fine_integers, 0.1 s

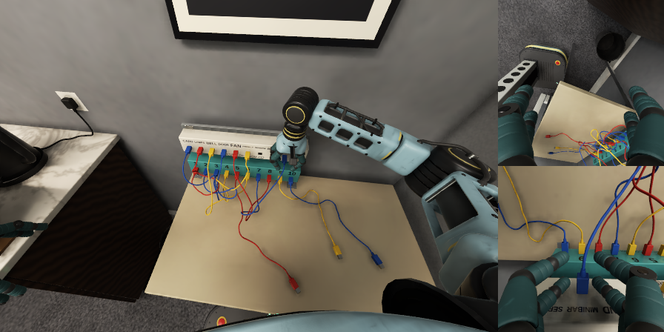R 497 -197 981, 7 -2 -100, 25 97 0, 28, tips 19 -22 131, 19 23 131, -19 22 131, -19 -22 131. L 303 439 1021, 5 -26 -96, 99 16 1, 112, tips 19 66 131, 19 -66 131, -19 -66 131, -19 66 131. Base. Camera 128 -12 1446, 63 -11 -77, -17 -99 0
49730,-19680,98054,3941,30403,-114,2845,1886,-2197,13133,1857,2268,13120,-1857,2207,13119,-1857,-2196,13092,30289,43932,102091,18894,22291,-2498,11170,1854,6623,13077,1857,-6603,13085,-1857,-6604,13077,-1857,6598,13091,0,0,0

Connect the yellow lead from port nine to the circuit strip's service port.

49544,-19546,98259,3937,30408,-114,2755,1887,-2265,13124,1857,2219,13115,-1857,2269,13147,-1857,-2163,13079,30335,43940,102071,18895,22297,-2500,11170,1855,6618,13081,1857,-6595,13092,-1857,-6595,13084,-1857,6589,13098,12,-1,1
